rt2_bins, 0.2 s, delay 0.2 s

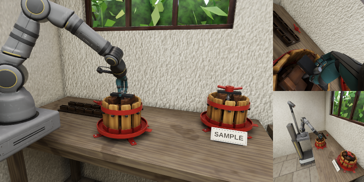R 393 -290 201, 0 0 -100, 100 2 0, 26, tips 13 16 104, 21 55 105, 6 55 105. Base. Camera -396 -656 444, 91 34 -26, 35 -94 0

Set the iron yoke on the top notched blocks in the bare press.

0 128 128 128 128 128 128 157 128 126 128 128 130 128 128 129 128 128 128 128
